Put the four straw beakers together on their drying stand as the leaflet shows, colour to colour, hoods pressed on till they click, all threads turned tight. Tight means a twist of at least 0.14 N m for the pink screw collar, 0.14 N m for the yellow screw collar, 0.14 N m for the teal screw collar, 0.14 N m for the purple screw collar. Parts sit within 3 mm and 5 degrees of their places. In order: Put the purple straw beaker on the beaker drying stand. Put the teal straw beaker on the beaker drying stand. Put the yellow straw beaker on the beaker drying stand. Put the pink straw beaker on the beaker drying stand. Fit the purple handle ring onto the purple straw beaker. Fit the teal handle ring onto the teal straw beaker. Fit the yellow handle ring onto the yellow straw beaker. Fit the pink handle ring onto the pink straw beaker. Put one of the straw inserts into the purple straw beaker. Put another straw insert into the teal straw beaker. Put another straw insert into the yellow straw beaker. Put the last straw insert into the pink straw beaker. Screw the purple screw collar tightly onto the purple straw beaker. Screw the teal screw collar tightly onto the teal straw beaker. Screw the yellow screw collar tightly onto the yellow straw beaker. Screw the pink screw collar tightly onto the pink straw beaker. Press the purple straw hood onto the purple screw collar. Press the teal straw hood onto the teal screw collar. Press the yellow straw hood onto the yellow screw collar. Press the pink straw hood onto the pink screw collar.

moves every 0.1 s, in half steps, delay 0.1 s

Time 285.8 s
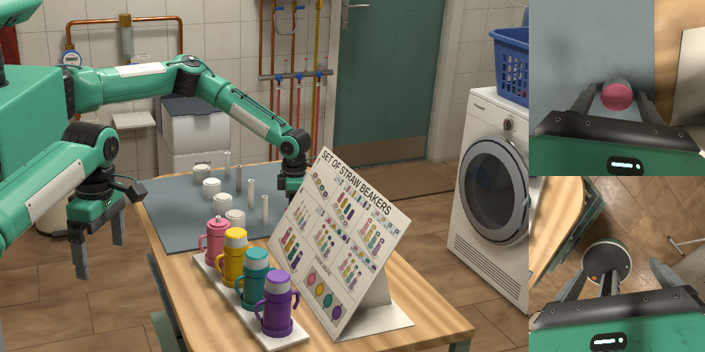C524 R431651497500600500471500404110e393611413 L522714657500600500501500400070e445623698

hold
L498498501500500500460
L498498501500500500460
L497498499500500500460
L497498499500500500490
L497496499500500500490
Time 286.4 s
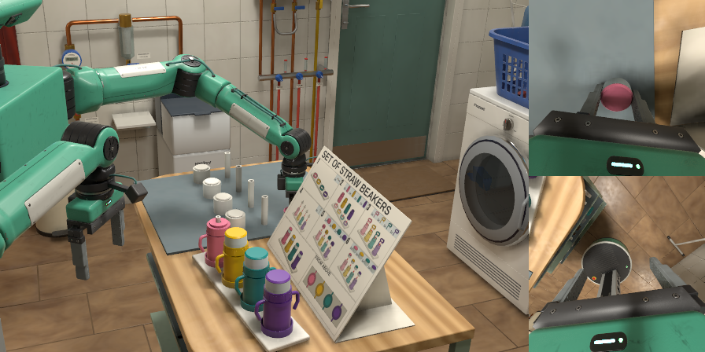C524 R431651497500600500471500404110e393611413 L522714657500600500501500400049e445623698

L498482501500500500490
L498462501
L498432501
L495410498
L489394488
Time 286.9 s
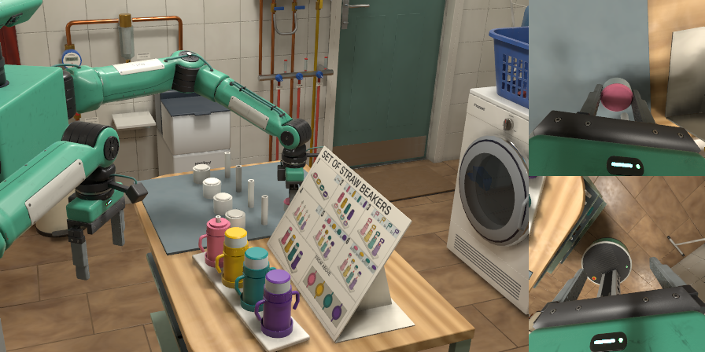C524 R431651497500600500471500404110e393611413 L522701657501600499501499400049e443619701

L479396477500498500500
L469402462500494500500
L456414447501490502500e496460500
L446430433501486502500
L439440424500484500500
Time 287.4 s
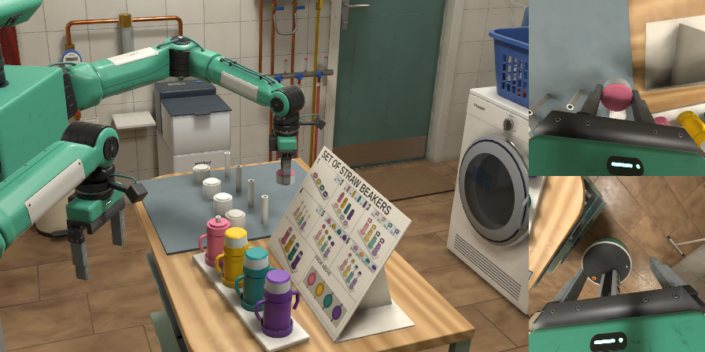C524 R431651497500600500471500404110e393612413 L513678646501600500508500400049e440609703

L434454419498482501500
L431464417499478503500e512478484
L432474414499474503500e516478480
L431480412500474500500e521482475
L430486411500474500500e525488471
